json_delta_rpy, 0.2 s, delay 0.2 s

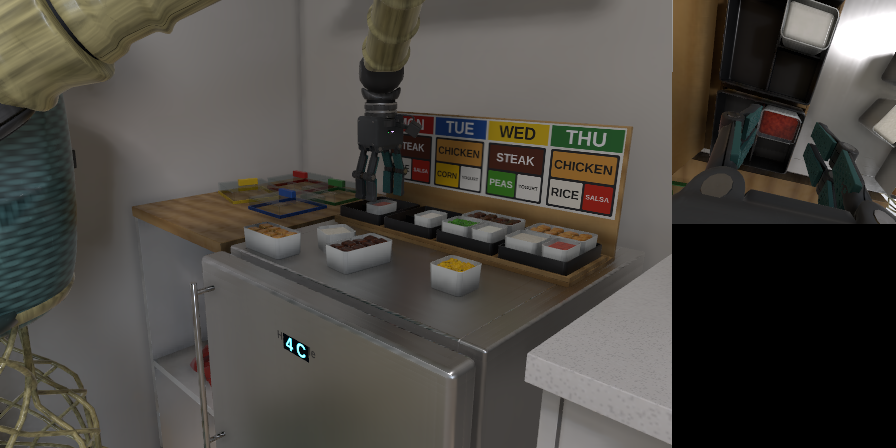R 746 -80 81, 1 0 -100, -99 -14 -1, 66. Base. Camera 76 -925 315, 53 80 -27, 83 -56 -1

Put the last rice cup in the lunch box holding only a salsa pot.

{"arm": {"position": {"x": -39.6, "y": -18.0, "z": -2.6}, "rotation": {"roll": 0.4, "pitch": 0.2, "yaw": -5.3}}}
